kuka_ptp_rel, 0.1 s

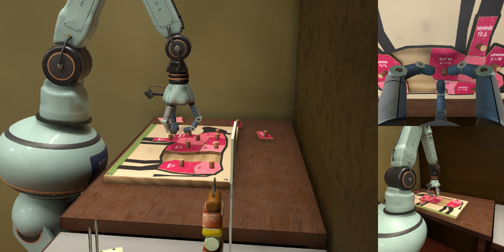R joints -3 9 138 -2 25 -55, 303 15 71, 0 -1 -100, 50 86 -1, 27, tips 0 -21 132, 19 11 133, -19 11 132. Torso joints 277. Base. Camera 524 -1312 424, -14 96 -24, 99 14 0

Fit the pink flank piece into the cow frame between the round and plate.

PTP_REL {A1 -4.90, A2 0.10, A3 -0.01, A4 -1.51, A5 0.06, A6 6.23}
